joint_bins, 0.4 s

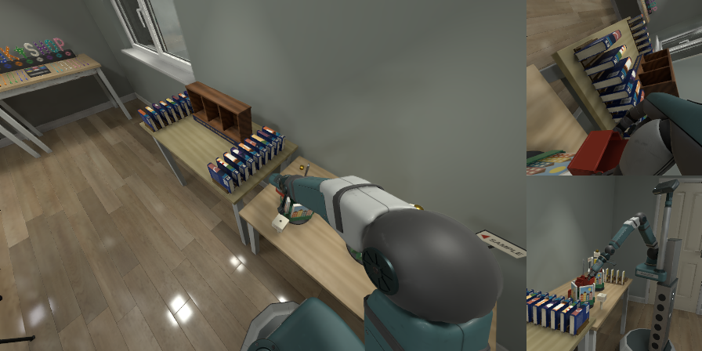R joints -67 30 108 -2 -39, 307 550 254, 43 5 -90, -12 99 0, 37, tips 16 10 125, 15 78 125, 6 45 63. Torso joints 646. Base. Head 55 50. Camera -16 236 873, 37 52 -77, 81 -58 0

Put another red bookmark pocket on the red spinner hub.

141 133 136 114 128 57 128 128 128 128 128 128 128 128 128 128 128 128 128 128 128
